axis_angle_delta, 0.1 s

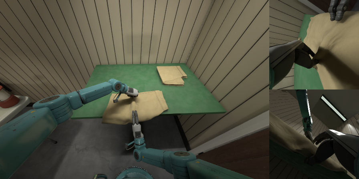R 459 3 -7, 99 12 -8, 8 0 100, 69, tips 15 5 124, 21 88 125, 4 89 125. L 611 13 27, 42 1 -91, -3 100 0, 0, tips 15 -40 123, 16 -58 124, 6 -45 63. Base. Head 0 45. Camera 150 0 563, 71 0 -71, 0 -100 0

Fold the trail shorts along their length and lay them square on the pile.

right position: -0.3 0.0 0.3; rotation: 0.17 -0.61 0.77 0.1; gripper: 6.4; thumb: 0.0 0.5 0.0; index: 0.0 -0.4 0.0; middle: 0.0 -0.2 0.0
left position: 0.0 0.0 0.0; thumb: 0.4 -2.7 -1.3; index: 0.5 2.7 -1.4; middle: 0.0 0.0 0.0
head: -0.1 0.0
